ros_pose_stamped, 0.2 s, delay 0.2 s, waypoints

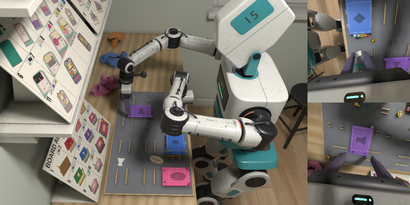R 563 -139 869, 0 0 -100, -2 100 0, 97. L 313 -56 866, 0 1 -100, 100 9 0, 33. Base. Camera 417 828 1863, 1 -70 -71, -100 -2 1
right_pose: {position: {x: 0.5632, y: -0.1388, z: 0.8686}, orientation: {x: -0.009, y: 1.000, z: 0.000, w: 0.000}}
right_gripper: {position: 0.0975}
left_pose: {position: {x: 0.3131, y: -0.0564, z: 0.8661}, orientation: {x: -0.674, y: -0.738, z: -0.002, w: 0.004}}
left_gripper: {position: 0.0325}
base: {forward: 0.0000, left: 0.0000, turn_left: 0.000}

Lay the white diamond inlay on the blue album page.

right_pose: {position: {x: 0.5654, y: -0.1405, z: 0.8679}, orientation: {x: -0.010, y: 1.000, z: -0.001, w: 0.002}}
left_pose: {position: {x: 0.3119, y: -0.0696, z: 0.8621}, orientation: {x: -0.674, y: -0.739, z: -0.001, w: -0.003}}
